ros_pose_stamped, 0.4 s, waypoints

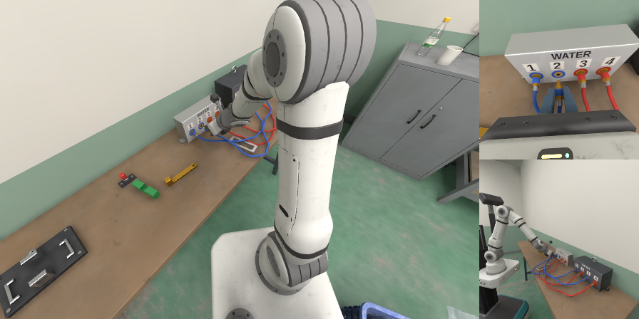R 578 197 62, 53 52 -67, 70 -71 1, 17. Base. Camera -2 140 561, 61 -8 -79, -13 -99 0
pose: {position: {x: 0.5782, y: 0.1972, z: 0.0622}, orientation: {x: -0.845, y: -0.347, z: -0.378, w: 0.150}}
gripper: {position: 0.0165}
base: {forward: 0.0000, left: 0.0000, turn_left: 0.000}

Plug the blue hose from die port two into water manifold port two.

pose: {position: {x: 0.5906, y: 0.2081, z: 0.0502}, orientation: {x: -0.845, y: -0.347, z: -0.378, w: 0.150}}
gripper: {position: 0.0000}
base: {forward: -0.0002, left: 0.0000, turn_left: 0.000}
